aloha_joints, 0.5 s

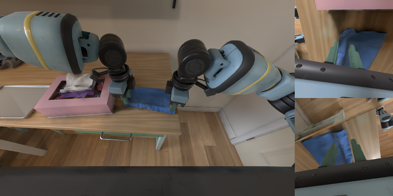R joints 111 33 -75 117 88 -100 5, 435 -104 60, 1 4 -100, -98 22 0, 36. L joints 142 26 -111 107 107 -72 -25, 468 89 59, -1 -3 -100, 99 -17 0, 26. Torso joints 367. Base. Head 0 52. Camera 203 0 401, 62 0 -79, 0 -100 0
[2.478, 0.460, -1.946, 1.869, 1.866, -1.263, -0.438, 0.24, 1.940, 0.568, -1.303, 2.036, 1.528, -1.749, 0.092, 0.33, 0.367, 0.000, 0.000, 0.000, 0.000, 0.908]

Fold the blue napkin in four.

[2.479, 0.454, -1.973, 1.910, 1.837, -1.247, -0.264, 0.24, 1.927, 0.567, -1.326, 2.029, 1.510, -1.755, -0.037, 0.33, 0.367, 0.000, 0.000, 0.000, -0.001, 0.908]
